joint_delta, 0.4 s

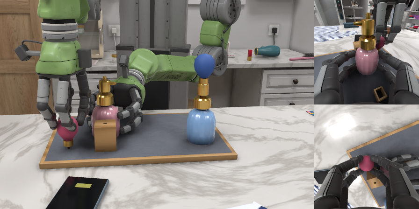R joints -15 32 49 24 131 133 -28, 629 -51 70, 0 0 -100, -99 10 0, 14, tips 19 -14 146, 18 16 146, -18 15 146, -18 -16 146. L joints -36 -24 26 99 -38 -46 152, 550 4 45, 96 -11 -26, -11 -99 0, 49, tips 19 33 146, 18 -32 146, -18 -31 146, -18 33 146. Torso joints 721. Base. Camera 1190 195 297, -94 -13 -31, -14 99 1

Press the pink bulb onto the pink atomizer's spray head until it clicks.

R478490635439411622432486t499517492i500475488m500475488r500525489 L500499500501499501501485t499478494i499534487m499533488r499467490 B500500500
